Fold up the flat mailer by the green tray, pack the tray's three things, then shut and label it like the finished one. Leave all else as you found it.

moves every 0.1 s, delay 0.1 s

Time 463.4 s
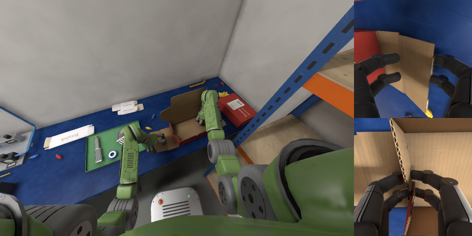C554 R550680369502600496410500457000t518489648i518502638m482506639r482493639e549621294 L475676326540590517417543464040t518528630i518472631m482472631r482529631e451642241 E490554

L515474506503498502500r500499500
L519474509504499505500
L521476512504500507500t500499501
L523479515504500507500
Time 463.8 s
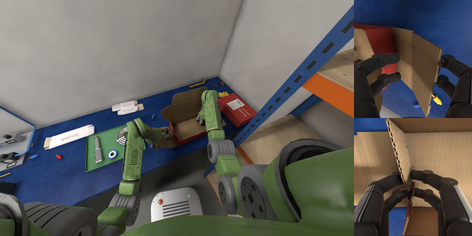C554 R550679369502600497410500457000t518489648i518501637m482506639r482492639e549621294 L483664331533591523416540464040t518528631i518472631m482472631r482529631e453640248 E490554

L524482517503499508500r500498500
L525487517503499510500
L526490516503499510500
L526495517501499510500t500499499r500498499
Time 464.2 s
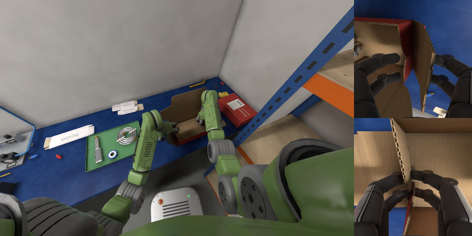C554 R550680369502600496410500457000t518489648i518502638m482506639r482492640e549621294 L494658338520594527411529464040t518528631i518472631m482472631r482528631e459637257 E490554

L526498518499498511500r500498499
R499503498 L527502520497498512500
R499501498 L529506522495497513500
R499499498 L527510520494497512500r500501501
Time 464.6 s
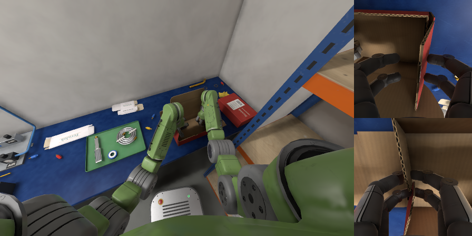C554 R550680369502600496410500457000t518489648i518502638m482506639r482492640e549621294 L504659346504597524409513461041t518529631i518472631m482472631r482527630e467632267 E490554

R499497498 L522513517496498509500
R498497498 L517515512496499504500
L513518507494499499500t500496499
L509521504492500497500
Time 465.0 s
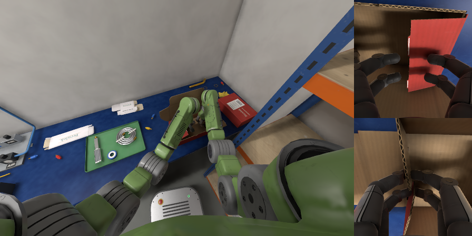C554 R549679368502600495410500457000t518489648i518502638m482506640r482492640e548621293 L512665352492598515409499458040t518529630i518472631m482472631r482528631e478624277 E490554

L506524502490500497500t500498500
L501524500489499499500
L497523498490499501500
L497517498494500501500t500500501
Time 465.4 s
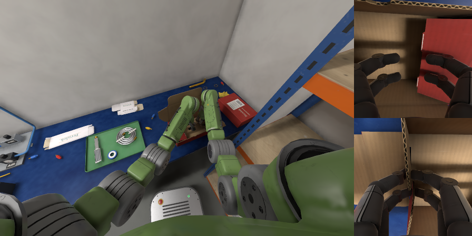C554 R549679368502600495410500457000t518489648i518502638m482506640r482492640e548621294 L514676353493600497410492457038t518527630i518472631m482472631r482528631e481618287 E490554

hold
L498502498t500501501
hold
hold
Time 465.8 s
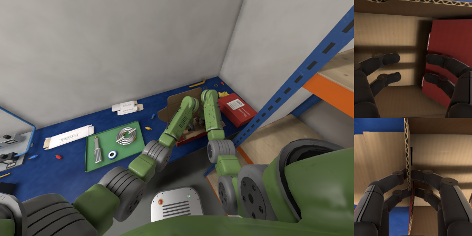C554 R549679368502600495410500457000t518489648i518502638m482506640r482492640e548621294 L514678352492600495410491458039t518527631i518472631m482472631r482528631e481617288 E490554

hold
Lt500501501
R499498498
Lt500501500
R499499499 Lt500501500
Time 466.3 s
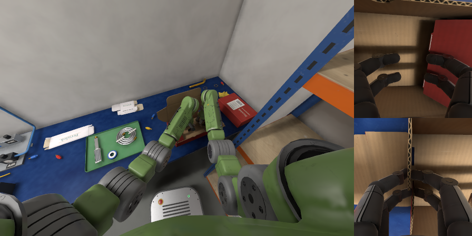C554 R549679368502600495410500457000t518489648i518502638m482506640r482492640e548621293 L514678352492600495410491458040t518528631i518472631m482472631r482528631e481617288 E490554

hold
Lt500501500
hold
L496494497
L488477494502500497500
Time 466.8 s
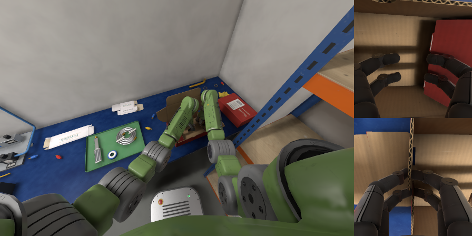C554 R549679368502600495410500457000t518489648i518502638m482506640r482492640e548621293 L514678352492600496410491458040t518528631i518472631m482472631r482528631e481618287 E490554

L482462491503500494500t500501500
L479460487503500490500
L479465485503500486500r500501500
L480474484503499484500t500499500
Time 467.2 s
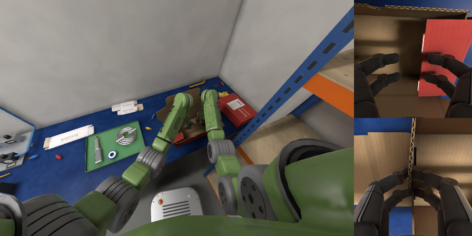C554 R549679368502600495410500457000t518489648i518502638m482506640r482492640e548621293 L508665349501600500409501458041t518529631i518472631m482472631r482528631e475621282 E490554

L478481481503499483500
L470487476502499484500
L463492471502499485500
L460497469501499486500
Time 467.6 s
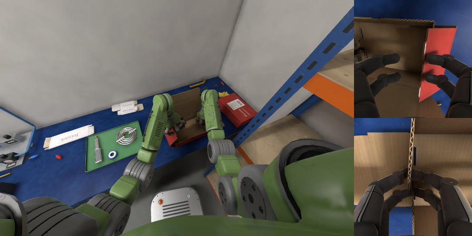C554 R549679368502600495410500457000t518489648i518502638m482506640r482492640e548621294 L497656340528596505414527457040t518528631i518472631m482472631r482528631e459631267 E490554

L461504470500499487500
L468519473499499487500
L477527478499499488500
L489518487
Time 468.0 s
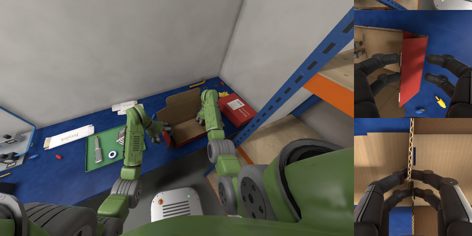C554 R549679368502600495410500457000t518489648i518502638m482506640r482492640e549621294 L482661328546588506422544456040t518528631i518472631m482472631r482528631e451639252 E490554

hold
L500500499499500500500
hold
hold
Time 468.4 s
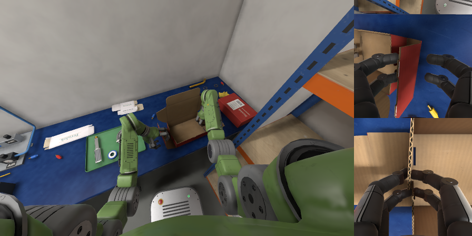C554 R549679368502600495410500457000t518489648i518502638m482506640r482492640e548621294 L481663326550587506424547455040t518528631i518472631m482472631r482528631e451639251 E490554

L500490501498501500500
L499481503497502499500
L494482500498501499500
L489489495
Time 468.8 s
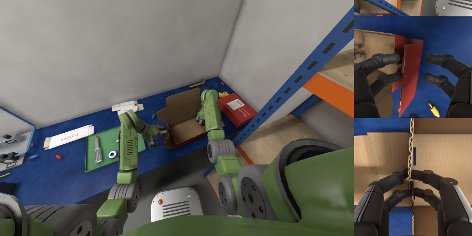C554 R549679368502600495410500457000t518489648i518502638m482506640r482492640e548621294 L480658327550586503423546455040t518528631i518472631m482472631r482528631e451636255 E490554

L487498493
L487506493
L493518496
L499527499
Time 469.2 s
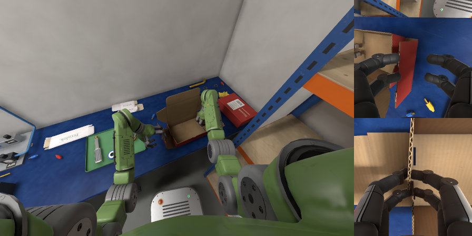C554 R549679368502600495410500457000t518489648i518502638m482506640r482492640e548621294 L475659324551586503424546455040t518528631i518472631m482472631r482528631e450637252 E490554

L501519501
L501506500
hold
hold
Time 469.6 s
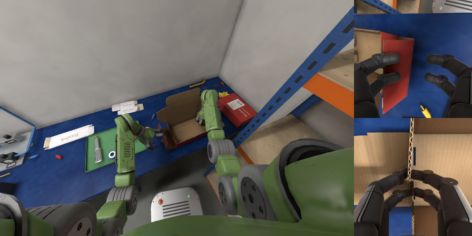C554 R549679368502600495410500457000t518489648i518502638m482506640r482492640e548621294 L475666325551586502424546455040t518528631i518472631m482472631r482528631e450639251 E490554

hold
hold
hold
L510508503
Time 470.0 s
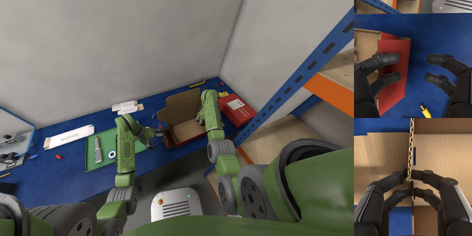C554 R549679368502600495410500457000t518489648i518502638m482506640r482492640e548621294 L475666325550586502424546455040t518528631i518472631m482472631r482528631e450639251 E490554

L521516508
L527516511
L527511512
L523506510
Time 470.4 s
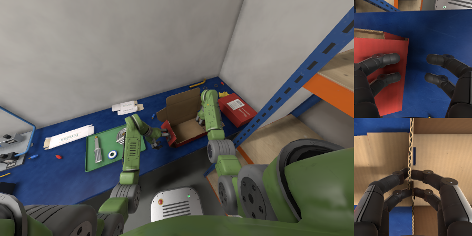C554 R549679368502600495410500457000t518489648i518502638m482506640r482492640e548621294 L486671330550586502424546455040t518528631i518472631m482474629r482528631e452640254 E490554

L520503507
L517500506
L515499505m500495505
L515498505m500494506
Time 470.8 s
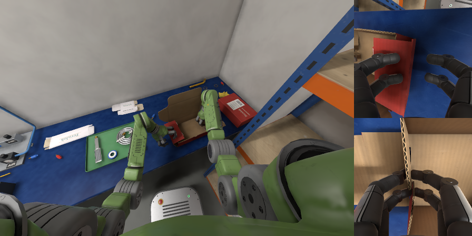C554 R549679368502600495410500457000t518489648i518502638m482506640r482492640e548621294 L492671333550586503424546455040t518528631i518472631m482475627r482528631e453640257 E490554

L516498506m500494506
L517499506
L516501506499500501500
L510503503500501507500
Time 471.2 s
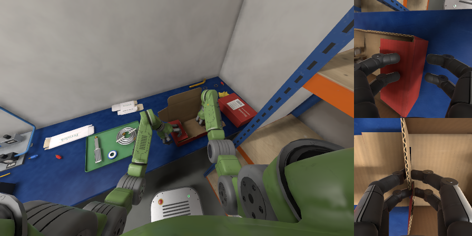C554 R549679368502600495410500457000t518489648i518502638m482506640r482492640e548621294 L499670335550586503424546455040t518528631i518472631m482470632r482528631e455639261 E490554

L504505500500502514500
L502506498500503517500m500501500
L502506498500503517500
L501506499500502517500m500502499
